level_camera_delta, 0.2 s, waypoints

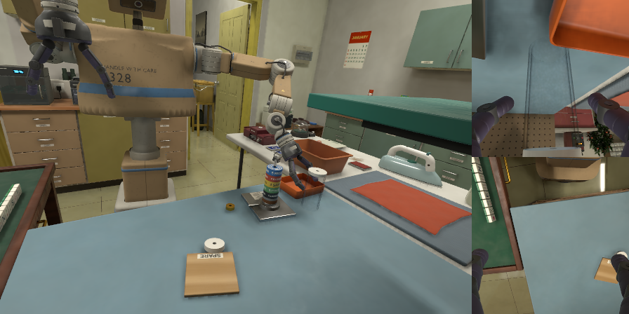R -351 72 527, 0 100 0, 95 0 33, 126, tips 0 -74 146, 0 74 147. L 277 338 712, 51 71 -48, 69 0 73, 78, tips 0 48 146, 0 -47 147. Base. Camera 425, 3 35 94, 100 -8 0

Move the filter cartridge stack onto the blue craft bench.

R500500500 L470473520500507500501t500500500i500499500 B500500500
